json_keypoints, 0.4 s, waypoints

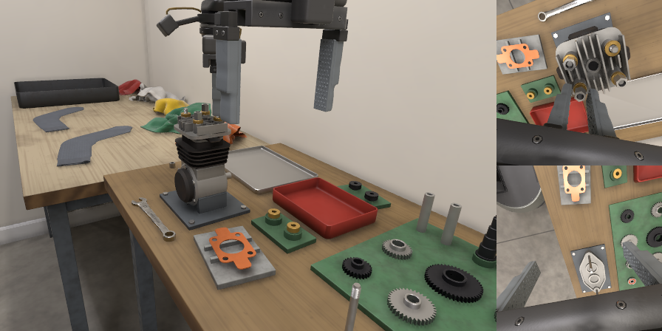R 442 -299 266, 0 0 -100, 100 6 0, 110. L 497 -31 204, 0 0 -100, 45 89 0, 21. Base. Camera 235 -590 339, 47 80 -37, 87 -49 3
{"right": {"points": [441.7, -299.1, 386.2, 377.1, -302.7, 266.1, 506.8, -294.8, 266.4]}, "left": {"points": [497.4, -31.1, 324.0, 506.5, -12.9, 204.0, 487.9, -49.5, 204.0]}, "base": [0.0, 0.0, 0.000]}

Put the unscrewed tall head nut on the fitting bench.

{"right": {"points": [441.6, -298.8, 386.4, 377.0, -302.5, 266.3, 506.8, -294.5, 266.6]}, "left": {"points": [497.8, -31.3, 323.4, 517.3, -25.8, 203.3, 477.7, -36.6, 203.4]}, "base": [-0.1, 0.0, 0.000]}
